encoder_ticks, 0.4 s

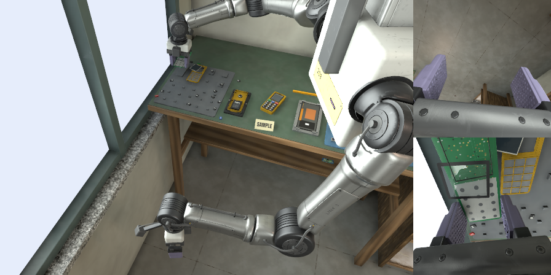R joints 44 65 -58 78 74 -76 -65, 494 -544 947, 1 0 -100, -96 28 -1, 51. L joints 17 7 -14 82 11 -97 13, 499 202 815, 0 0 -100, 0 -100 0, 94. Torso joints 469. Base. Camera 433 661 1787, -3 -67 -74, -100 4 1
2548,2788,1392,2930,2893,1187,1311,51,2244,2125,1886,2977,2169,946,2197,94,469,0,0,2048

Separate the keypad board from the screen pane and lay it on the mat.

2575,2878,1388,3164,2922,1119,1110,41,2244,2125,1885,2978,2169,945,2198,94,468,0,0,2048
